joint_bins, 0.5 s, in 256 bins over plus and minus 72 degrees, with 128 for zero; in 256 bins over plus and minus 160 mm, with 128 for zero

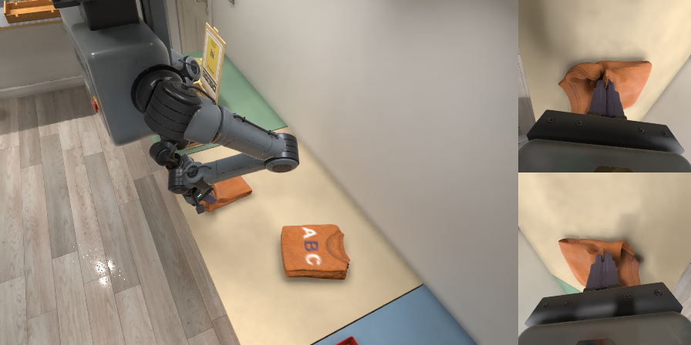R joints 58 11 -147 118 -1 -89 57, 184 -75 849, 55 8 -83, -83 1 -55, 3. L joints 48 13 -129 114 -40 -91 78, 184 41 848, 56 -9 -83, 83 0 56, 5. Torso joints 643. Base. Camera -150 -871 1861, 40 58 -71, 85 -52 5

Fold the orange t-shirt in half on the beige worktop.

127 127 127 128 126 127 131 0 127 128 127 128 128 127 128 19 128 128 128 128
